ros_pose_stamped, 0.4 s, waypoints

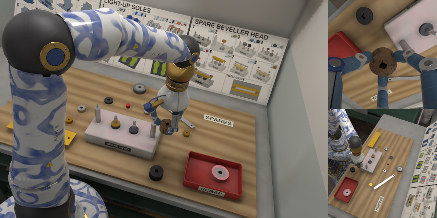R 393 -183 168, 0 2 -100, 90 44 1, 38, tips 0 -26 146, 24 14 147, -22 14 146. Base. Camera -146 -237 721, 73 10 -67, 25 -96 13
pose: {position: {x: 0.3927, y: -0.1831, z: 0.1679}, orientation: {x: -0.530, y: -0.848, z: -0.006, w: 0.004}}
gripper: {position: 0.0376}
thumb: {thumb_x: 0.0000, thumb_y: -0.0261, thumb_z: 0.1464}
index: {index_x: 0.0241, index_y: 0.0143, index_z: 0.1466}
middle: {middle_x: -0.0224, middle_y: 0.0137, middle_z: 0.1461}
base: {forward: 0.0000, left: 0.0000, turn_left: 0.000}

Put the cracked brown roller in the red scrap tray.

pose: {position: {x: 0.3608, y: -0.2903, z: 0.1247}, orientation: {x: -0.315, y: -0.949, z: 0.001, w: 0.001}}
gripper: {position: 0.0231}
thumb: {thumb_x: 0.0000, thumb_y: -0.0064, thumb_z: 0.1376}
index: {index_x: -0.0009, index_y: -0.0015, index_z: 0.1327}
middle: {middle_x: 0.0012, middle_y: 0.0006, middle_z: 0.1333}
base: {forward: 0.0000, left: 0.0001, turn_left: 0.000}
